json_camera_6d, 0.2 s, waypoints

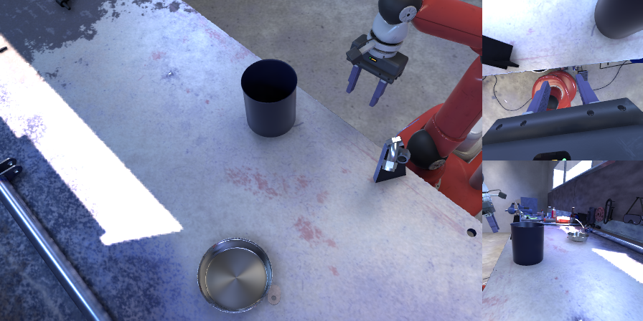R 272 -150 1035, -11 65 75, -75 -55 36, 50. Camera 1823, -9 -49 -87
{"arm": {"position": [0.272, -0.150, 1.035], "rotation": [-0.646, 0.527, -0.552, -0.755, -0.547, 0.361], "gripper": 0.050}}

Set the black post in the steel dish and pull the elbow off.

{"arm": {"position": [0.273, -0.145, 1.018], "rotation": [-0.581, 0.480, -0.657, -0.803, -0.468, 0.369], "gripper": 0.050}}
